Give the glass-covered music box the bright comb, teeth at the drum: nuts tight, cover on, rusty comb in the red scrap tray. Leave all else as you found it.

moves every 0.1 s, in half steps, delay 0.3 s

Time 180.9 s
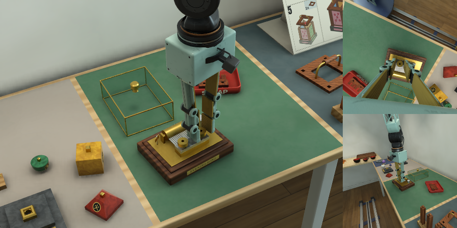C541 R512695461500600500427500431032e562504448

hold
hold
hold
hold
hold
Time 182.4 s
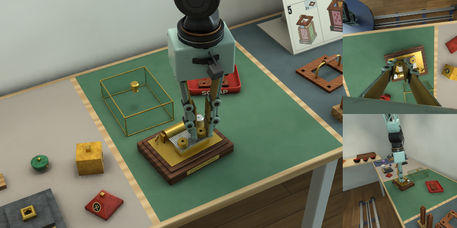C541 R512695461500600500401500487022e562504448

R501500502500582500500
R500500500502584499500
R500500500500584500500
R500500500500582500500
R501500502500582500500
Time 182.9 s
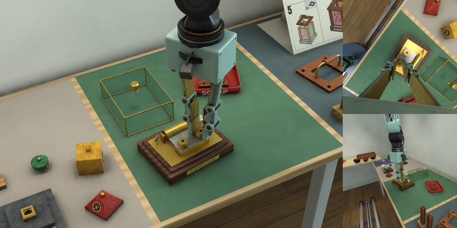C541 R512695461500600500420500560022e562504449

R501500502500584500500
R500500500500584500500
R500498500500582500500
R500498500499582498500
R500498500499584498500
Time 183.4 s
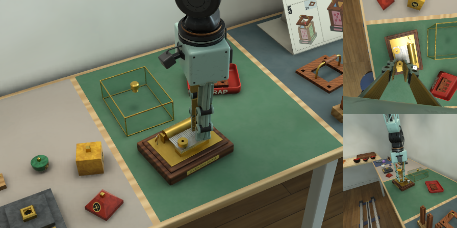C541 R512695462499600500484500599022e562504449

R500498500500582500500
R500498500500582500500
R500498500500584500500
R500498500500584500500
R500498500500584500500
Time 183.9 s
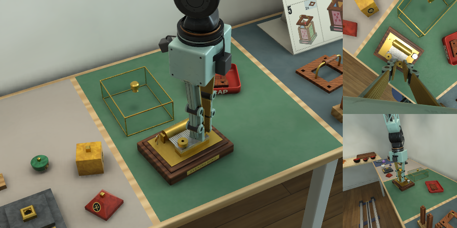C541 R512695462500600500556500583022e562504449

R500498500500582500500
R500498500500582500500
R500498500500582500500
R500498500500582500500
R500498500500582500500
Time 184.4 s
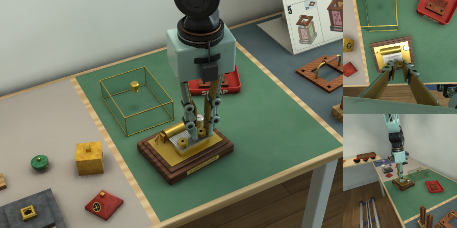C541 R512695462500600500598500520022e562504449

R500498500500584500500
R500498500500584500500
R500498500500584500500
R500498500500582500500
R500498500499578503500
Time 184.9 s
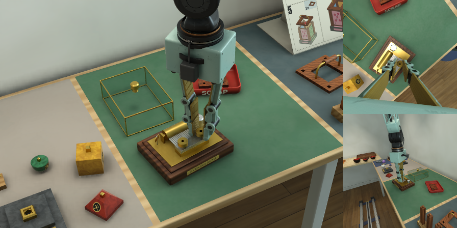C541 R512695462500600500585500447022e562504448

R500498500501564502500
R500498500500544500510
R498498501499524498500
hold
hold
